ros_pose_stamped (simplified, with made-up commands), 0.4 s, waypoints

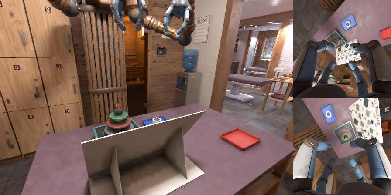R 671 -5 576, -1 0 -100, 39 -92 0, 72, tips 0 -46 179, 46 0 179, 0 45 179, -46 0 179. L 581 277 577, 5 -33 -94, -16 93 -34, 72, tips 0 46 179, 46 0 179, 0 -46 179, -46 0 179. Base. Camera 1298 -213 469, -86 40 -32, 42 91 1
right_pose: {position: {x: 0.6705, y: -0.0048, z: 0.5762}, orientation: {x: -0.980, y: -0.199, z: 0.003, w: 0.001}}
right_gripper: {position: 0.0716}
right_thumb: {thumb_x: 0.0000, thumb_y: -0.0458, thumb_z: 0.1791}
right_index: {index_x: 0.0459, index_y: 0.0000, index_z: 0.1788}
right_middle: {middle_x: 0.0000, middle_y: 0.0454, middle_z: 0.1786}
right_ring: {ring_x: -0.0460, ring_y: 0.0000, ring_z: 0.1786}
left_pose: {position: {x: 0.5815, y: 0.2773, z: 0.5771}, orientation: {x: -0.084, y: 0.982, z: -0.171, w: 0.012}}
left_gripper: {position: 0.0722}
left_thumb: {thumb_x: 0.0000, thumb_y: 0.0458, thumb_z: 0.1789}
left_index: {index_x: 0.0459, index_y: 0.0000, index_z: 0.1787}
left_middle: {middle_x: 0.0000, middle_y: -0.0459, middle_z: 0.1787}
left_ring: {ring_x: -0.0457, ring_y: 0.0000, ring_z: 0.1787}
base: {forward: 0.0000, left: 0.0000, turn_left: 0.000}

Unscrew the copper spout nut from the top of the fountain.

right_pose: {position: {x: 0.6636, y: -0.0017, z: 0.5795}, orientation: {x: -0.980, y: -0.200, z: 0.001, w: -0.001}}
right_gripper: {position: 0.0720}
right_thumb: {thumb_x: 0.0000, thumb_y: -0.0459, thumb_z: 0.1791}
right_index: {index_x: 0.0462, index_y: 0.0000, index_z: 0.1789}
right_middle: {middle_x: 0.0000, middle_y: 0.0463, middle_z: 0.1789}
right_ring: {ring_x: -0.0463, ring_y: 0.0000, ring_z: 0.1789}
left_pose: {position: {x: 0.5749, y: 0.2802, z: 0.5794}, orientation: {x: -0.084, y: 0.981, z: -0.172, w: 0.014}}
left_gripper: {position: 0.0721}
left_thumb: {thumb_x: 0.0000, thumb_y: 0.0454, thumb_z: 0.1790}
left_index: {index_x: 0.0463, index_y: 0.0000, index_z: 0.1788}
left_middle: {middle_x: 0.0000, middle_y: -0.0463, middle_z: 0.1788}
left_ring: {ring_x: -0.0460, ring_y: 0.0000, ring_z: 0.1787}
base: {forward: 0.0165, left: -0.0197, turn_left: -0.085}
